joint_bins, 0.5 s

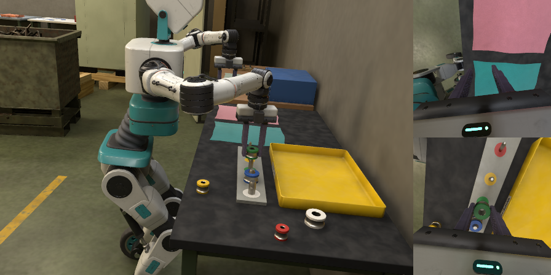R joints 101 69 -96 118 -85 92 -41, 391 -310 81, 1 0 -100, 100 0 1, 43. L joints 108 60 -90 123 -73 98 -26, 360 241 152, 0 0 -100, 100 0 0, 55. Torso joints 281. Base. Camera 122 -1426 567, 9 93 -36, 100 -7 7

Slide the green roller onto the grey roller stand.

125 127 127 127 125 125 128 66 128 128 128 128 128 128 128 109 128 128 128 128
